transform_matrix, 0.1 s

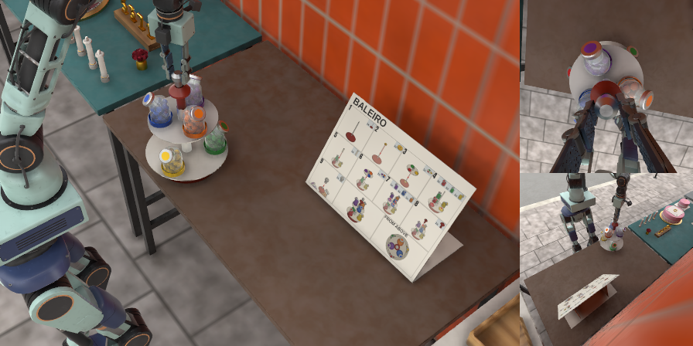R 476 99 335, 0 1 -100, 46 -89 0, 32. Base. Camera -138 -1107 1463, 39 53 -75, 81 -59 0
matrix: 0.888 0.460 0.003 0.476 0.460 -0.888 0.005 0.099 0.005 -0.003 -1.000 0.335; gripper: 0.032
base: 0.000 0.000 0.000

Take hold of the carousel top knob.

matrix: 0.999 0.039 -0.004 0.475 0.040 -0.999 0.007 0.099 -0.004 -0.008 -1.000 0.333; gripper: 0.022
